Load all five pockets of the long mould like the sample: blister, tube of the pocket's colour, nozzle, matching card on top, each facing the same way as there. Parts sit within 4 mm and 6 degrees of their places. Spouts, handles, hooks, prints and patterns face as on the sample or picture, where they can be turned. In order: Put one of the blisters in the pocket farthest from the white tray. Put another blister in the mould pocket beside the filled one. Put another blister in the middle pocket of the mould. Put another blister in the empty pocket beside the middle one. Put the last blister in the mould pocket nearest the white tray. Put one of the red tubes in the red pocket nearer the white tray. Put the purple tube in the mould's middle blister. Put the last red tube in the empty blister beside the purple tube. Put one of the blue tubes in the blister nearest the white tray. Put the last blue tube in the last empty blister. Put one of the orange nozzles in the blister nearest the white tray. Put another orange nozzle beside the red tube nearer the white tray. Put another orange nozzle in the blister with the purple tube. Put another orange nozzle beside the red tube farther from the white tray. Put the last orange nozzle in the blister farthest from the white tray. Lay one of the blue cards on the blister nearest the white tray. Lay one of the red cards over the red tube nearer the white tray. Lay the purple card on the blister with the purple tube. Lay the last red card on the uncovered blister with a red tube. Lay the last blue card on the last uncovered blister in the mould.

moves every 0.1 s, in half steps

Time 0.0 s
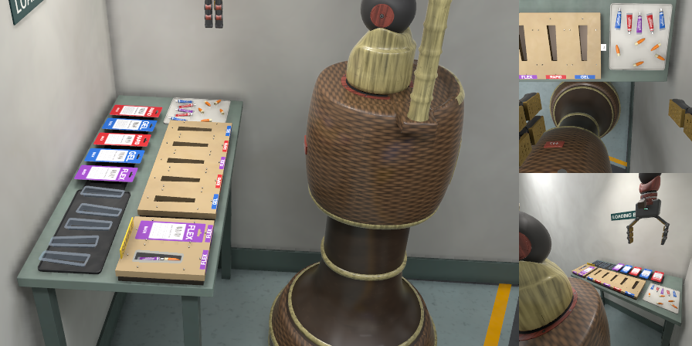C533 R473629644500600500500500600132e554502610

R502498500
R500498496500498500500
R496502490500496500500
R489510478500492500500
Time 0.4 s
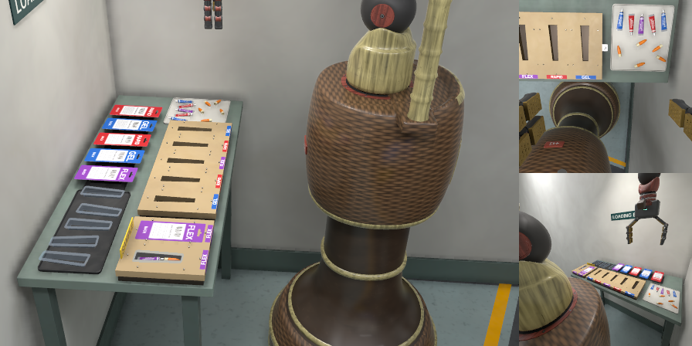C533 R472629643500600500498500600132e553502610

R479520461500486500500
R470530443500478500500
R462538427500474500500
R457544419498470500500
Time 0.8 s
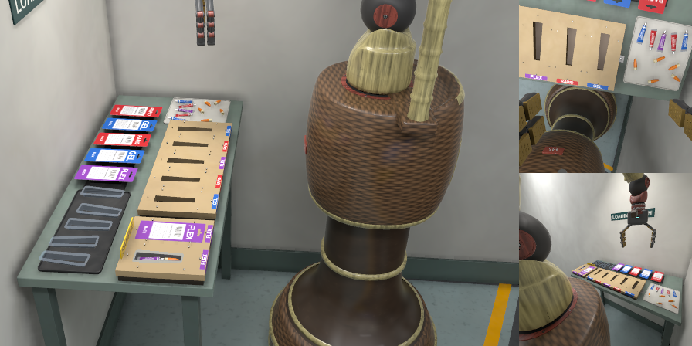C533 R465637630501600501482499598132e547504609

R455548417498468502500
R455550417498468502500
R455550417498468502500
R453550416498468502500
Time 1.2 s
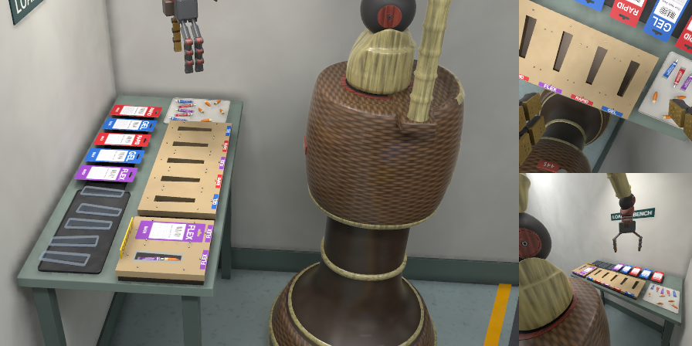C533 R454648612501600501459500591132e534509605

R455550417498468502500
R455550417498468502500
R453550416498468502500
R453550416498468502500
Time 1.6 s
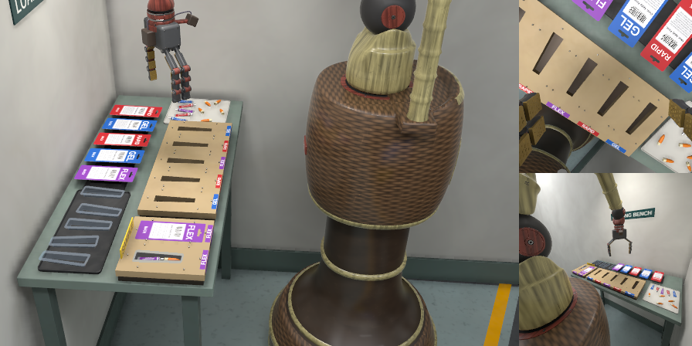C533 R444660593501600501438500579132e521517598

R453550416498468502500
R453550418498468502500
R453550418498468502500
R453550418498468502500
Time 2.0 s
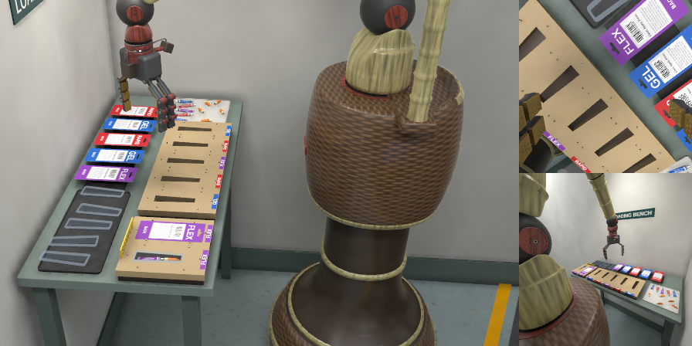C533 R433671575501600501421500562132e508527589

R453548418498468502500
R453548418498468502500
R453550418498468502500
R455552419498470502500
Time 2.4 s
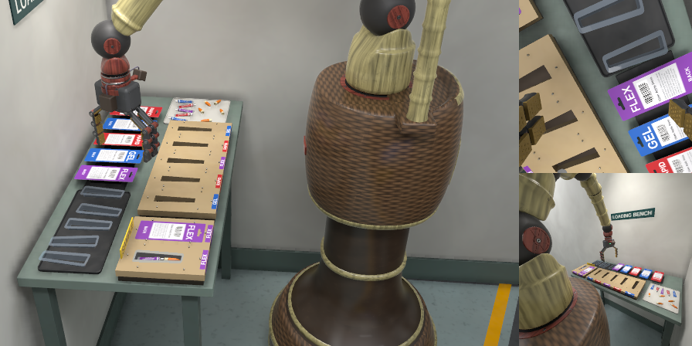C533 R423683557501600501409501541132e498540579

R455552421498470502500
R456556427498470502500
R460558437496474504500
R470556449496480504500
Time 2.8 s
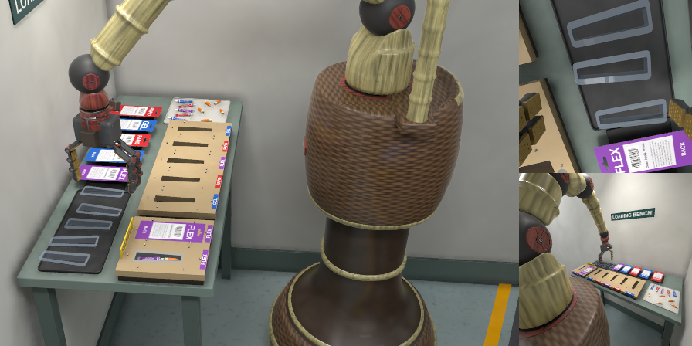C533 R414696541501600501403501522132e489555569

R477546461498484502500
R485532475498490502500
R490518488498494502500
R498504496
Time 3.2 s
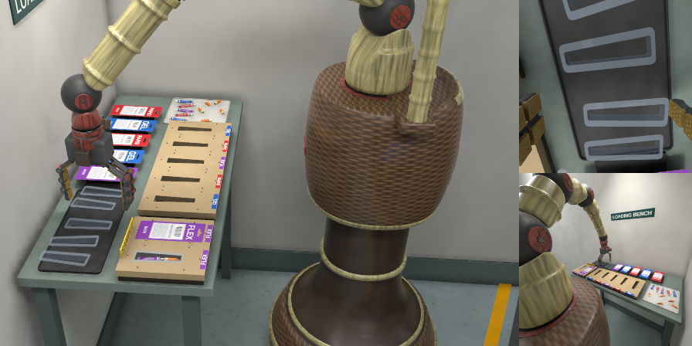C533 R411703536501600500401501515132e485565565

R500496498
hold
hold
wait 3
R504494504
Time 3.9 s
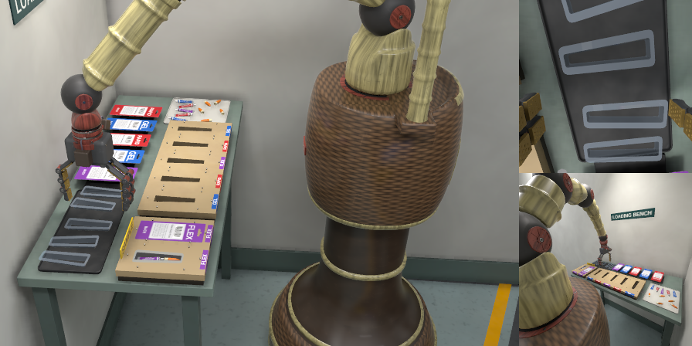C533 R411703536500600500401500515132e485565565

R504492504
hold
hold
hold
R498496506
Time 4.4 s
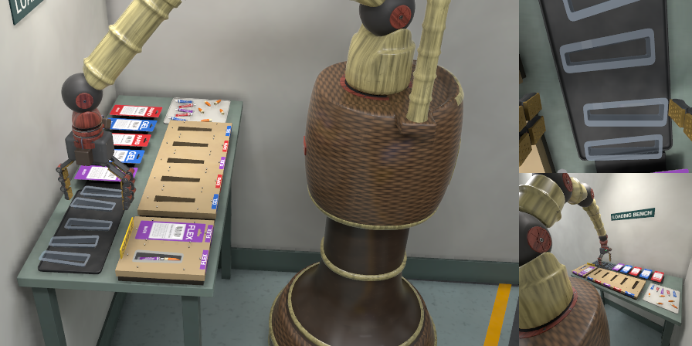C533 R411702536500600500401500515132e486564565

R494496512
R485496520500498500500
R481496525
R481498525
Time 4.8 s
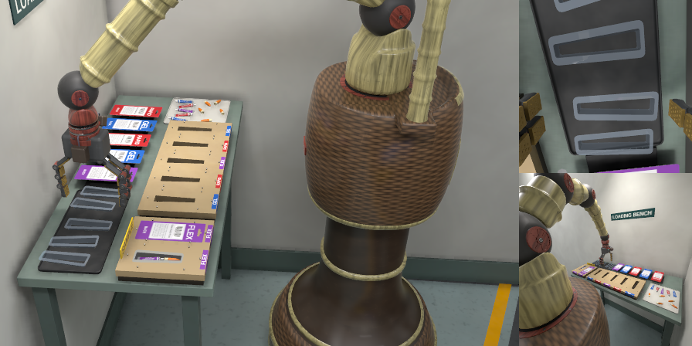C533 R408702539500600500401500514132e484566567

R487500518
R496506510500500502500
R500516504
R504518502
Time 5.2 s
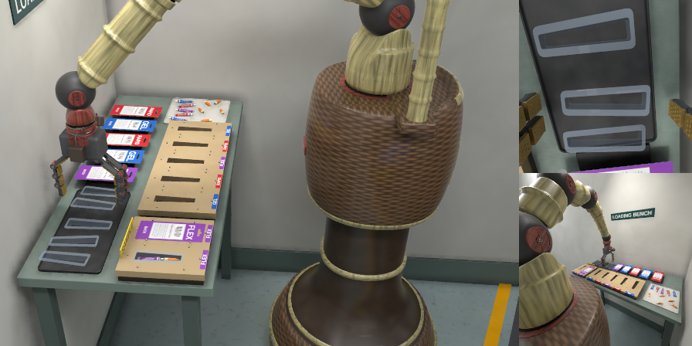C533 R406705542500600500401500515132e483568568

R502510502
hold
R502496502
R502496502500500500469
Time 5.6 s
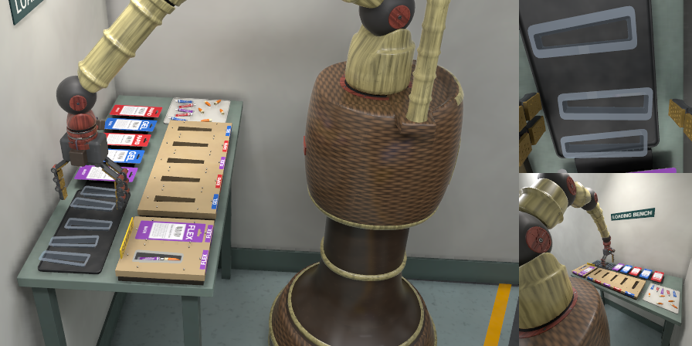C533 R406706542500600500401500515132e482569568

hold
hold
hold
hold
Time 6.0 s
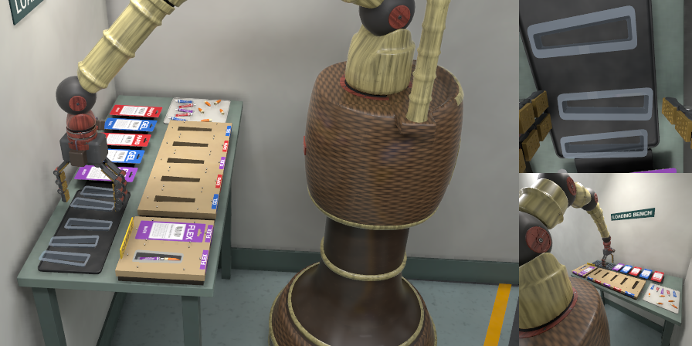C533 R406707542500600500401500515118e482569568

hold
hold
hold
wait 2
R502488500
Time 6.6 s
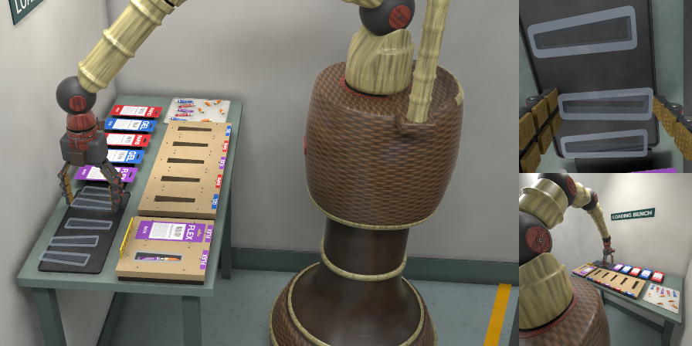C533 R406707542500600500401500515103e482569568

R504478500
R516460503
R532446505500498500500
R554432504500496500500
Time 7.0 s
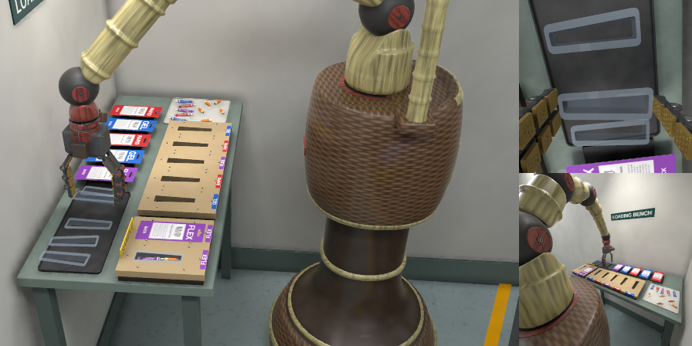C533 R409700542500600500401500514103e485562569

R578432504500494500500
R598446505500494500500
R608464505500494498500
R610482506500494498500
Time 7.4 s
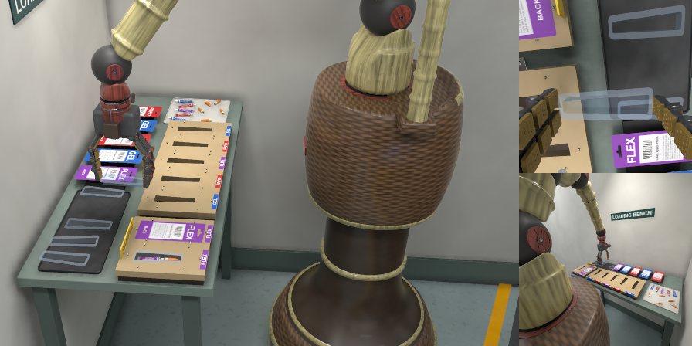C533 R428689543499600500400499510103e498544570

R606496505500494498500
R596510507500494498500
R582520507500494496500
R562530504
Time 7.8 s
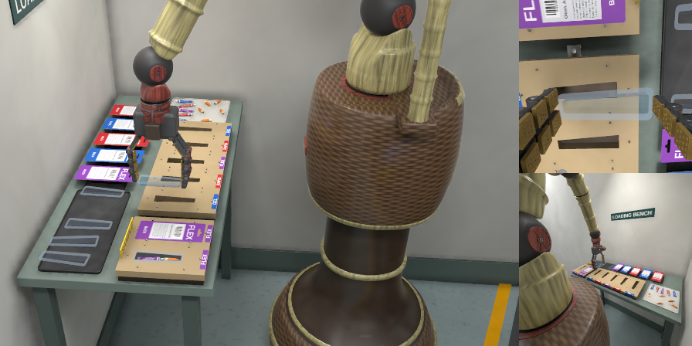C533 R448691544499600500400499505103e507537569

R544534503500498498500
R528528505
R514514502
R506504502
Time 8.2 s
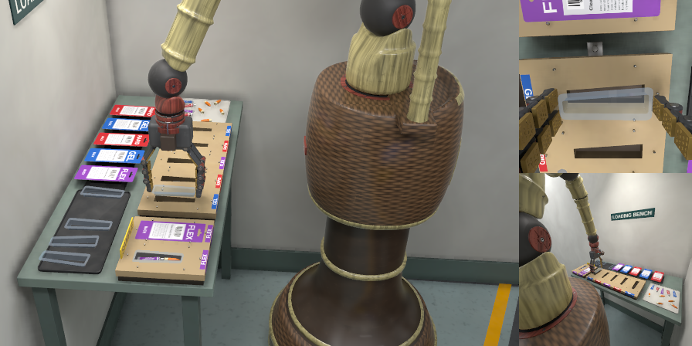C533 R454697544500600500400500504103e506540568

hold
hold
hold
R500498498
R498502496500498500500
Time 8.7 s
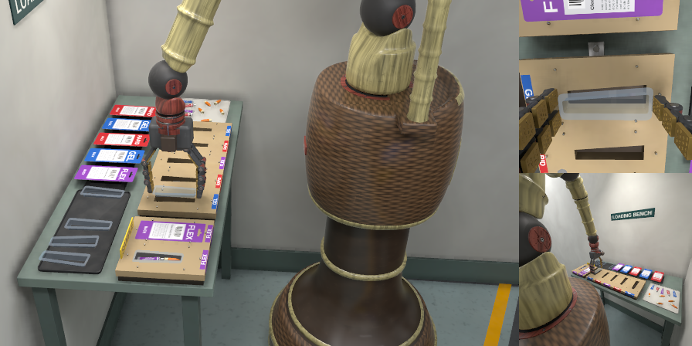C533 R454697544500600500400500504103e506540568

R500506498
R502508500
R502508502
R502508502
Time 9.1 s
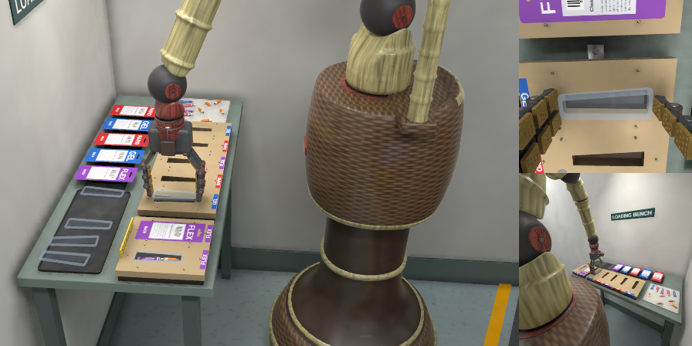C533 R454700543500600500400500503103e505542567

R502508502
R502504502
R500500502500500502508
hold
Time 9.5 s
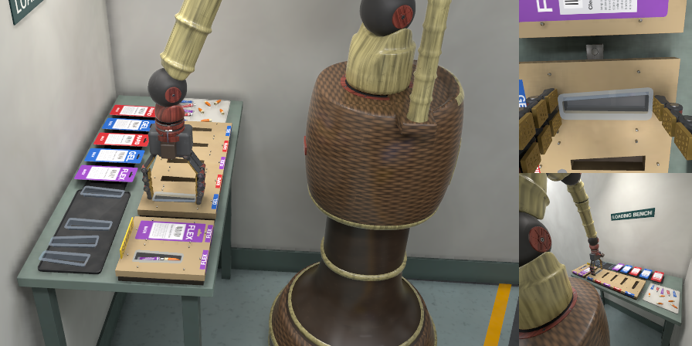C533 R454701543500600500400500503103e504543567

hold
hold
hold
hold
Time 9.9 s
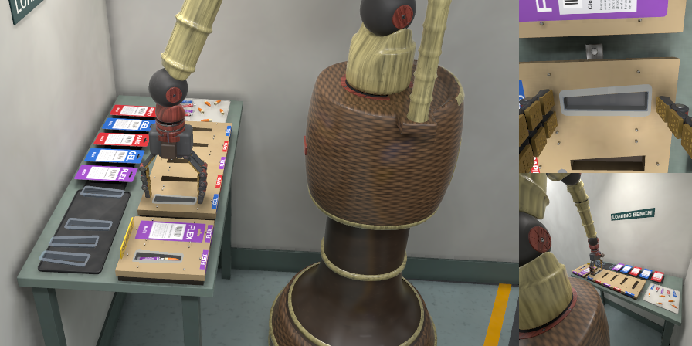C533 R454701543500600500400500503111e504543567

hold
hold
R500490500500500500521
R494480498
R476464489
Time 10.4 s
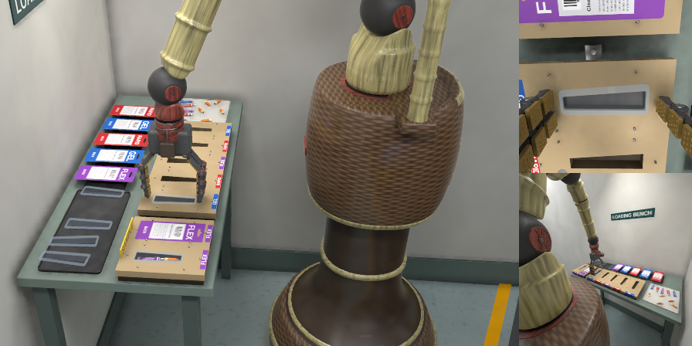C533 R453700543500600500400500503111e505542567

R459454483
R437456472
R419468465
R411482461
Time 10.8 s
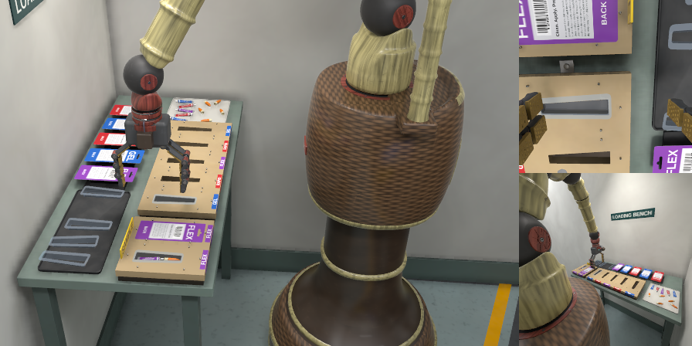C533 R440692537500600500400500503132e502543566

R409494461
R409500459498502500500
R413504461
R423514468
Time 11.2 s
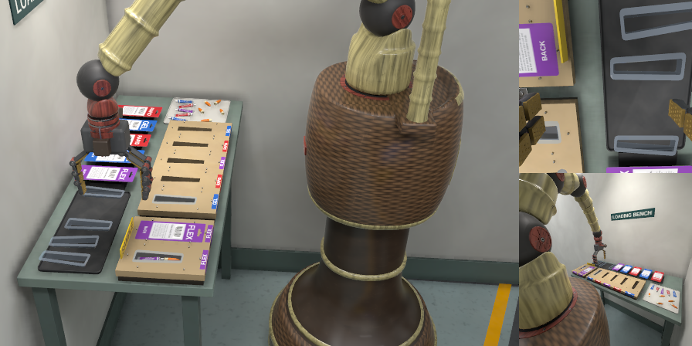C533 R420692528501600500400501504132e493554562

R437528474
R453536480
R466536487
R482526493
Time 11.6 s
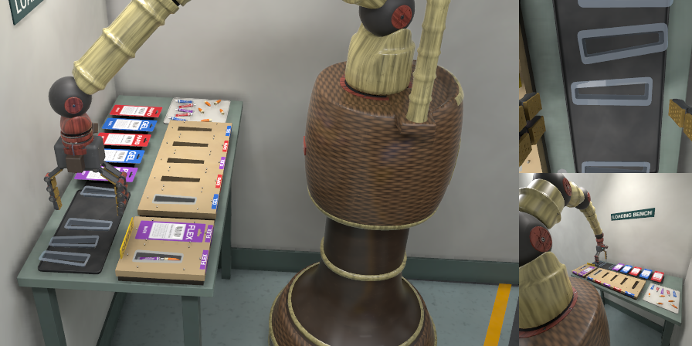C533 R409700523501600500400501504132e486568559

R494514498
hold
hold
hold
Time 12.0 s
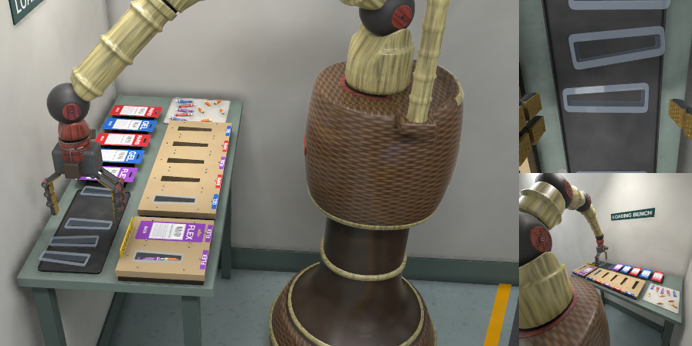C533 R408702523500600500400500504132e485570558

hold
R502500502
R502504502
R502512502
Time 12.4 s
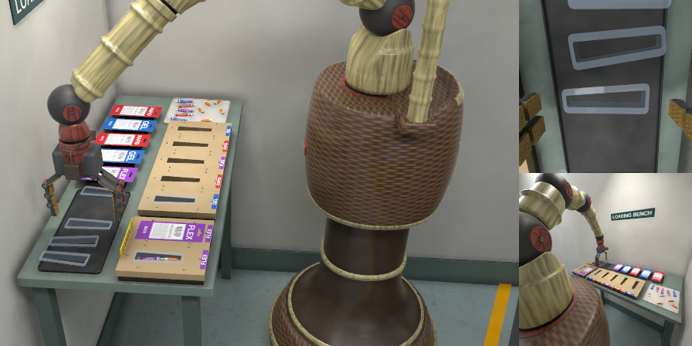C533 R408703523500600500400500504132e485570558

R502518500
R502516500
R502508502
hold
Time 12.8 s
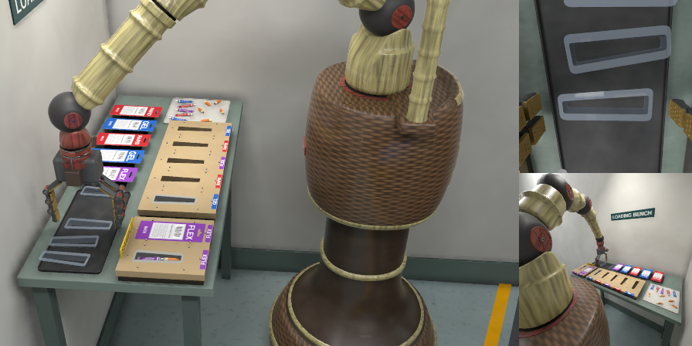C533 R407707522500600500400500504132e484573558

hold
hold
R502496500500500500469
hold
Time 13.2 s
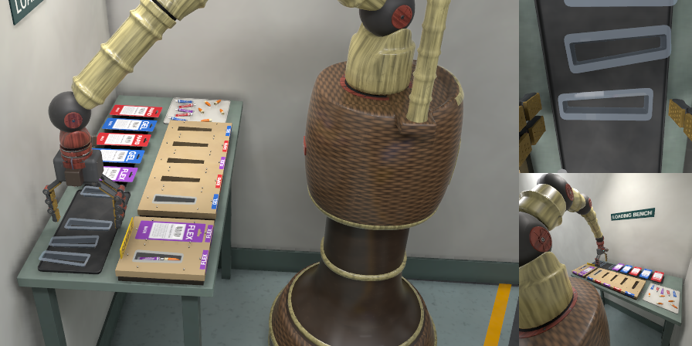C533 R408706522500600500400500504132e484573558

R502496502
hold
hold
hold
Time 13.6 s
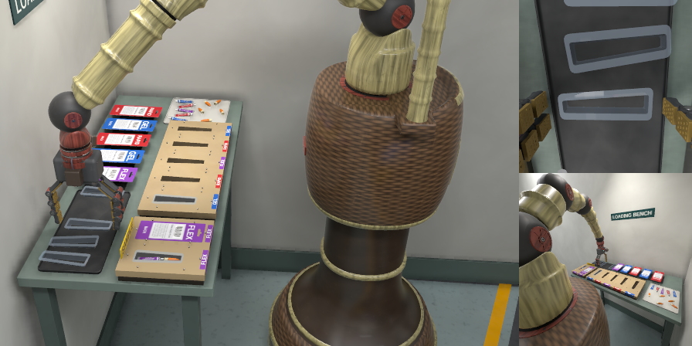C533 R408706523500600500400500504119e484573558

hold
hold
hold
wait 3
R502490502
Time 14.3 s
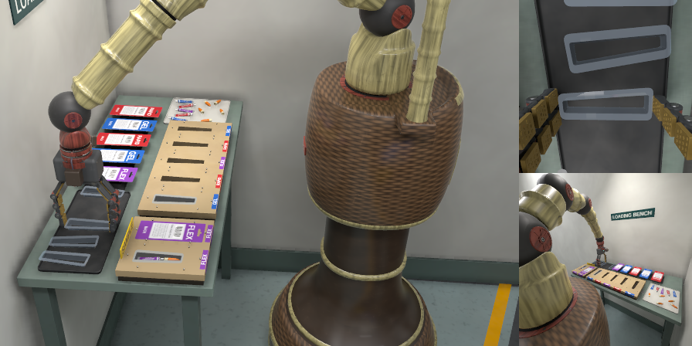C533 R408706523500600500400500504103e484573558

R504478504500500502500
R514458510
R527442521
R545430539
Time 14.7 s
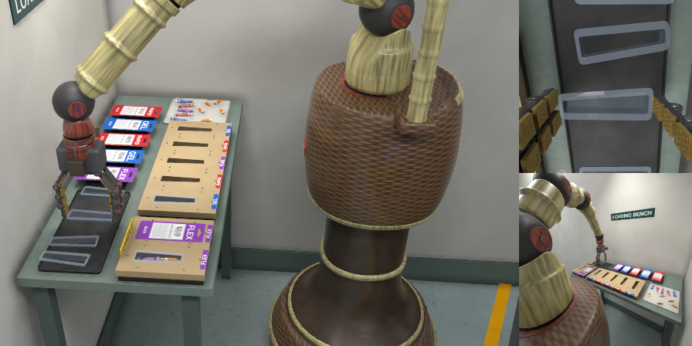C533 R410699524499600500400499504103e487565559

R562430556
R576446568
R584466575
R586484577
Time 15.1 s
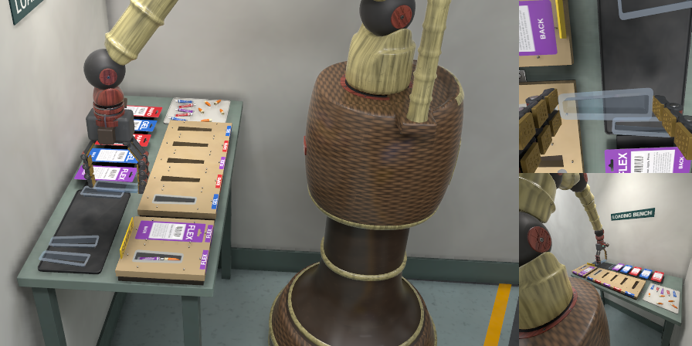C533 R425688538499600499400499504103e497546567

R586494575
R586500575
R584500573
R576510566
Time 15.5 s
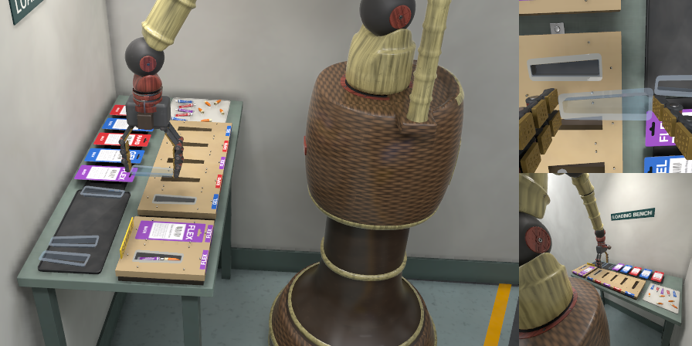C533 R443688554499600499400499504103e505536575

R566522558
R551534546
R535538531
R519530519
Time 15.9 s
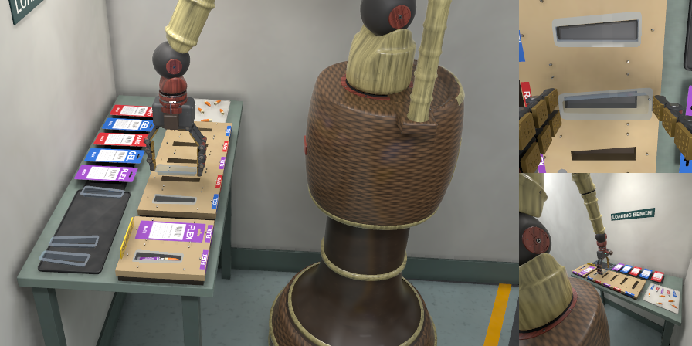C533 R454695564499600500400499504103e506536579

R512518510
hold
R504498502
hold
